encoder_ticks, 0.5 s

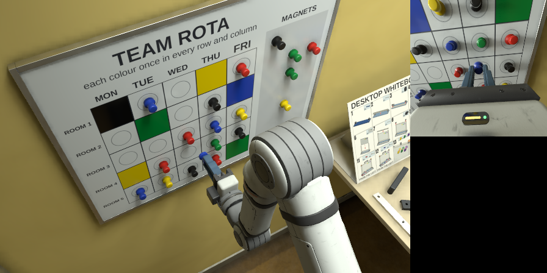R joints -21 37 140 2 -86 -89, 577 193 1075, 94 33 -1, -1 1 -100, 19. Torso joints 576. Camera 19 246 1880, 63 -5 -78, -13 -99 -4
1805,2468,3640,2074,1064,1030,19,576

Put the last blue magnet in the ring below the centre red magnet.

1758,2494,3573,2119,1104,1023,18,576
